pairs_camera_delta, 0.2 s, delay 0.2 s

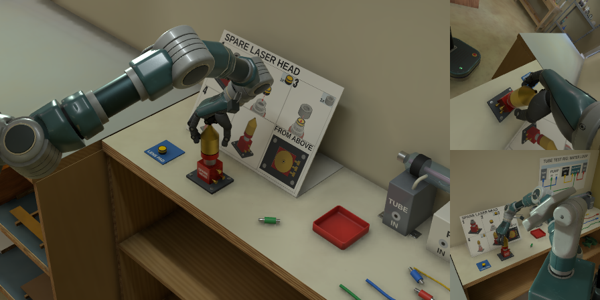R -35 -27 1879, 0 80 59, -95 -19 26, 55, tips 15 12 124, 25 82 125, 6 82 125, -10 41 58, -22 41 52. Base. Camera 1222, 1 -80 -59

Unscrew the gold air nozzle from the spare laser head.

position x=-3 y=-1 z=+0 rotation rx=-0.1 ry=+42.4 rz=+31.9 grip=+1 thumb thumb_x=+0 thumb_y=-1 thumb_z=+0 index index_x=-1 index_y=+0 index_z=+0 middle middle_x=+0 middle_y=-1 middle_z=+0 ring ring_x=+0 ring_y=-1 ring_z=+5 little little_x=+0 little_y=-1 little_z=+4 | base forward=+0 left=+0 turn_left=+0.0
